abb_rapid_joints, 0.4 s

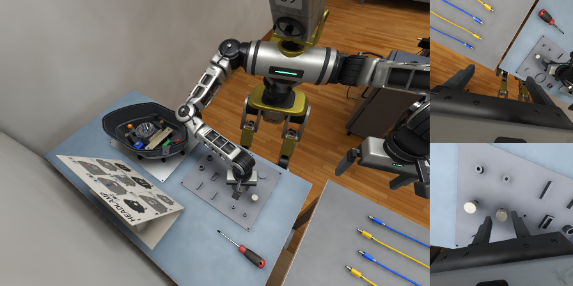R joints 66 22 -80 89 -112 91 50, 449 -65 52, 0 -1 -100, 25 -97 1, 42. L joints 124 44 -103 86 -66 103 -138, 459 240 366, 0 0 -100, 0 -100 0, 110. Torso joints 392. Base. Camera 763 -15 836, -52 -23 -82, -32 94 -7
T_ROB_R: MoveAbsJ [66.1,22.2,-79.6,89.0,-112.0,90.9,50.4], vmax, fine, tool0;
T_ROB_R: g_MoveTo 42.3;
T_ROB_L: MoveAbsJ [124.4,43.9,-103.0,86.4,-66.1,102.8,-137.6], vmax, fine, tool0;
T_ROB_L: g_MoveTo 110.0;
Set_torso [392.0];
Set_base [0.0,0.0,0.0];

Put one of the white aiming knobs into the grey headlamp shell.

T_ROB_R: MoveAbsJ [65.1,22.4,-80.2,89.0,-112.9,89.8,50.5], vmax, fine, tool0;
